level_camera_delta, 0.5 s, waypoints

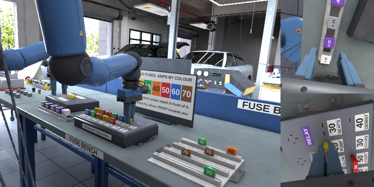R -31 245 794, 0 100 0, -65 0 -76, 8. L -384 192 1002, 0 100 1, 65 -1 76, 44. Base. Camera 1176, 1 18 98, 100 -5 0

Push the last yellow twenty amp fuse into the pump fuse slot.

R500499500500500500518 L502500502500500500500 B500500500
